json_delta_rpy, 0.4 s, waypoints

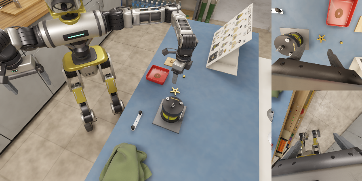R 344 -211 309, 0 0 -100, 0 -100 0, 110. L 407 419 166, 0 0 -100, -57 82 -1, 75. Base. Camera 862 25 793, -57 21 -79, 36 93 -2

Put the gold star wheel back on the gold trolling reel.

{"left": {"position": {"x": -16.4, "y": 19.4, "z": -71.6}, "rotation": {"roll": 0.4, "pitch": 0.4, "yaw": 32.1}}, "base": {"forward": 0.1, "left": 0.0, "turn_left": 0.0}}
